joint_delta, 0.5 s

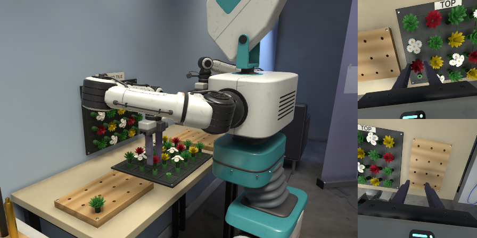R joints 94 61 -76 112 99 -105 47, 409 -283 170, 1 0 -100, 10 -99 0, 53. L joints 102 38 -103 119 96 -81 85, 376 129 72, 0 0 -100, 9 -100 0, 46. Torso joints 364. Base. Camera -281 837 489, 58 -77 -25, -80 -60 0

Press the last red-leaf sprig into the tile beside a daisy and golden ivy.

R500499500499500500500500 L484498492500479511504497
